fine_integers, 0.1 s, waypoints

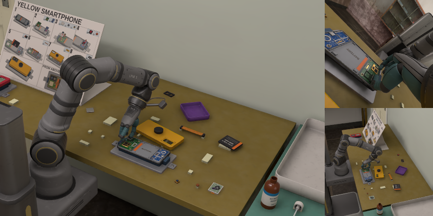R 280 -146 34, -14 1 -99, -99 5 14, 9, tips 14 24 90, 14 55 92, 5 37 62. Base. Camera -825 -854 991, 75 40 -53, 50 -87 6
28029,-14598,3403,21028,-22024,-1520,898,1430,2424,8984,1443,5513,9167,547,3652,6218,0,0,0

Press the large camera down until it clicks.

27999,-14606,2774,21087,-22089,-1397,1029,1441,2364,9013,1421,5505,9157,547,3659,6237,47,15,-2
